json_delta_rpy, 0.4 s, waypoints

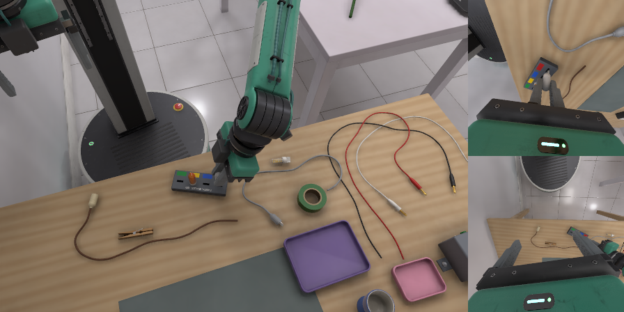R 408 -116 301, 0 0 -100, 0 100 0, 110. L 592 84 60, -11 -39 -92, 96 -28 1, 15. Camera 874 -44 684, -43 25 -87, 49 87 1

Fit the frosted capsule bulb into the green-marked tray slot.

{"right": {"position": {"x": 0.1, "y": 0.1, "z": 0.0}, "rotation": {"roll": 0.0, "pitch": -0.1, "yaw": 0.0}}, "left": {"position": {"x": -6.2, "y": -8.4, "z": 43.2}, "rotation": {"roll": -0.1, "pitch": 0.1, "yaw": -0.1}, "grip": 0.09}}
